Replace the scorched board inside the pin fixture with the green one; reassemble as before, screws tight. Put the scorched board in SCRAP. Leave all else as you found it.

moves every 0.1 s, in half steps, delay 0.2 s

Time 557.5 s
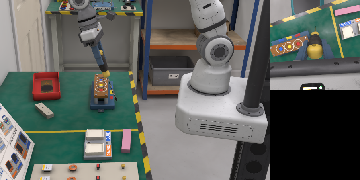C527 R478626537536593497489501401031e537518546

R506568468501482462500
R491576484501494474500
R488566497500500487500
R488550501499500496500
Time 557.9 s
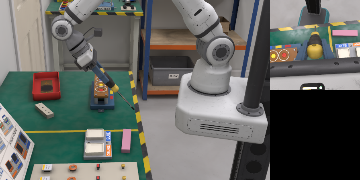C527 R482639528564577505506501400031e518531538

R482540499
R469538498
R460540497
R458548497
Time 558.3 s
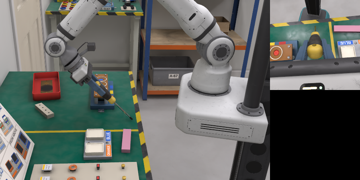C527 R478649527567574504506500400031e507540537

R460552497
R464556499
R470556500
R477554500
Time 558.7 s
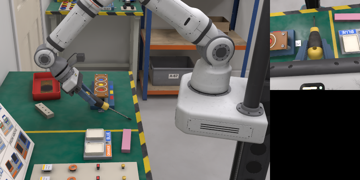C527 R470659527568573504506500400032e499551536

R483550500
R488544501
R493540500
R494534499
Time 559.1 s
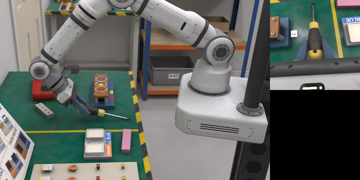C527 R466670527568573504506500400032e492560535

R497522500
hold
hold
hold
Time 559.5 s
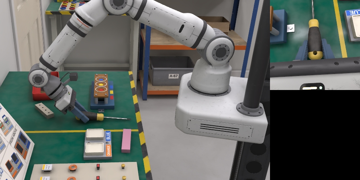C527 R465676526568573504506500400031e490566535

R500502500500500503519
hold
hold
R500500500501500504500
hold
